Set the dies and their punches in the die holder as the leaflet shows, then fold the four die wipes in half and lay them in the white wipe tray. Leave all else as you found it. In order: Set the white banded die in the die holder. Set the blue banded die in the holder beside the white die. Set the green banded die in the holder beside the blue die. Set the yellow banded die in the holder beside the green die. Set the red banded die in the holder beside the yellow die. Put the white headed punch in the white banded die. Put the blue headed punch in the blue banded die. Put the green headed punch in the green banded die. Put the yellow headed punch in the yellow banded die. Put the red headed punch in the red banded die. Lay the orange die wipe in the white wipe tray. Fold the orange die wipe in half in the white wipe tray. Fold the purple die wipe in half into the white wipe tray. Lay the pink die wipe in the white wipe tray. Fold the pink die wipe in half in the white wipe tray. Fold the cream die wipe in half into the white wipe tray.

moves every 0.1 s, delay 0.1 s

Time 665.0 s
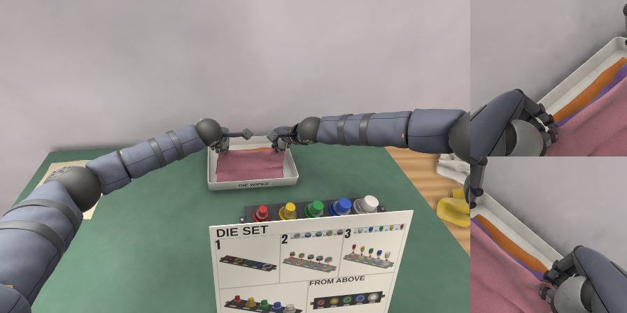C547 R541639385493600503480496598000t518546622i521557626m504551624r487549622l472551609e597552309 L492637384506600504493504400000t517455622i521444626m502452625r487453622l472451609e422586309 E500548

hold
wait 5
R500498500 L500498500
R500496499 L500496499
R500493499 L500493499
R500490499 L500490499
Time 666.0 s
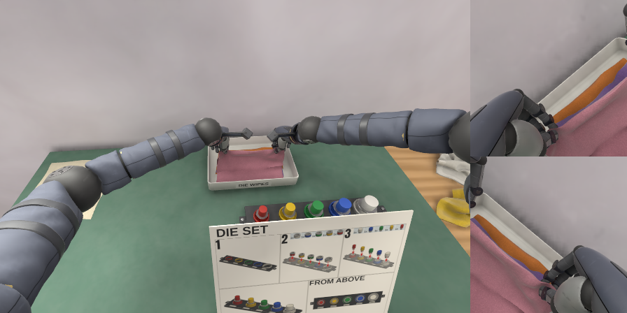C547 R541638385493600503480496598000t518546622i521557626m504551624r487549622l472551609e598551308 L493636383506600504493504400000t517455622i521444626m502452625r487453622l472451609e422585309 E500548

R500486499 L500485498
R500483499 L500482497
R500482499e501486499 L500481498
R499482499 L500481498
R499482500 L500481498
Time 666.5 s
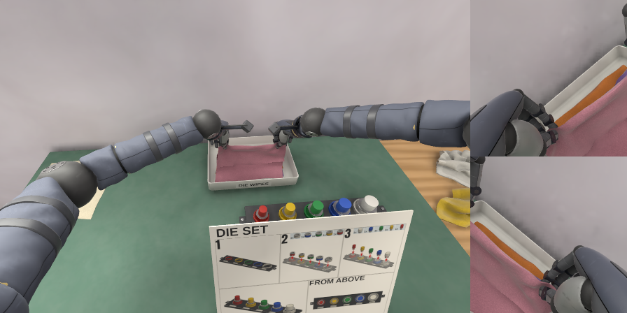C547 R541629384493600503480496598000t518546622i521557626m504551624r487549622l472551609e599545307 L493627383506600504493505400000t517455622i521444626m502452625r487453622l472451609e420582310 E500548

R500483499 L500483497
R501487495 L501486494
R501492492 L501491491500501499500
R500500489 L501499487
R501507487 L501506484499500500500
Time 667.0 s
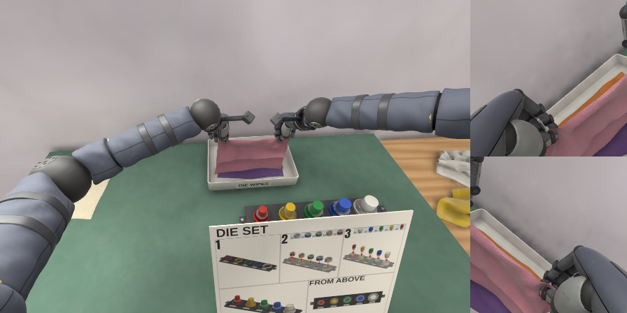C547 R541623382493600503480496598000t518546622i521557626m504551624r487549622l472551609e602542305 L493620379507600504493505400000t517455622i521444626m502452625r487453622l472451609e418581310 E500548

R501509485 L501508483e495502497
R501507483499500500500 L501506483499500500500
R502505482498500499500 L502504483498500500500
R502504482 L502504482498500500500
R501504482499500500500e508500494 L501504482498500500500
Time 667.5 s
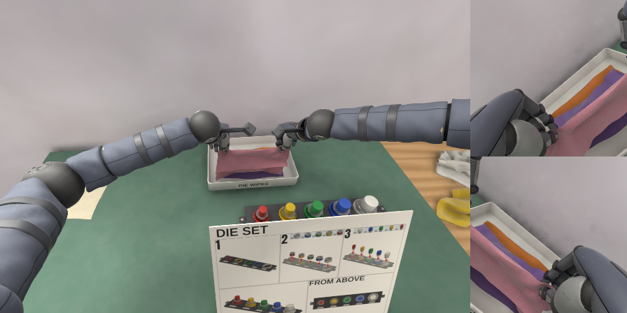C547 R541626373494600501480497598000t518546622i521557626m504551624r487549622l472551609e607544302 L494624370507600502493502400000t517455622i521444626m502452625r487453622l472451609e415583308 E500548

R501504482498500500500e506498495 L501504482
R501504482498500500500 L501503483498500500500
R501505482497500500500 L502504483497500500500
R501507484 L502506485497500500500
R502509487498500500500 L501509487
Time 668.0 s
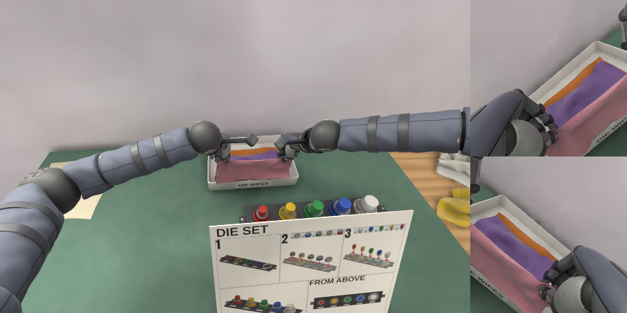C547 R542629363493600498480501598000t518546622i521557626m504551624r487549622l472551609e610544299 L494626360507600498493499400000t517455622i521444626m502452625r487453622l472451609e413585306 E500548

R501512492 L500513492499500500500
R499514497 L500517497
R499513500 L500516500
R500510500 L500512501
R500507500 L500508500
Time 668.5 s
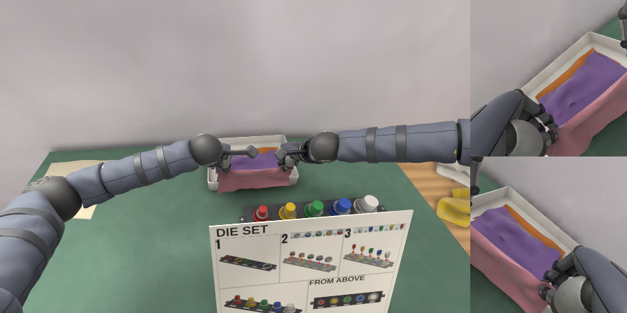C547 R542635360493600496480502598000t518546622i521557626m504551624r487549622l472551609e610548299 L494633357507600497493497400000t517455622i521444626m502452625r487453622l472451609e413589304 E500548

R500504500 L500505500e499499500
hold
hold
hold
hold
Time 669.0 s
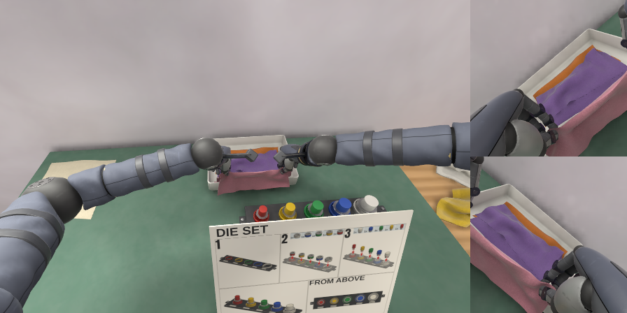C547 R542637360493600496480502598000t518546622i521557626m504551624r487549622l472551609e610549300 L494635357507600497493497400000t517455622i521444626m502452625r487453622l472451609e413588304 E500548

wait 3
R500501500 L500501499
R500502500 L500502499
R500504500 L500505499
R500506500 L500507500
R500508500e498501502 L500510500
